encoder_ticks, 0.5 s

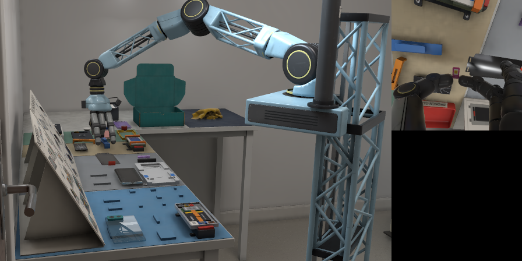R joints 11 69 36 65 -36 60 -124, 889 110 863, -7 5 -100, -85 51 9, 9, tips 0 -19 158, 30 98 175, 0 13 160, -30 94 176. Torso joints 573. Base. Camera -505 1652 1336, 50 -84 -21, -85 -52 3
2177,2838,2462,2784,1641,2735,640,9,0,-19,158,30,98,175,0,13,160,-30,94,176,573,0,0,2048

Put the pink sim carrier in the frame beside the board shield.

2181,2685,2432,3066,1675,2579,954,0,0,-10,153,30,97,176,0,1,153,-30,95,176,573,0,0,2048
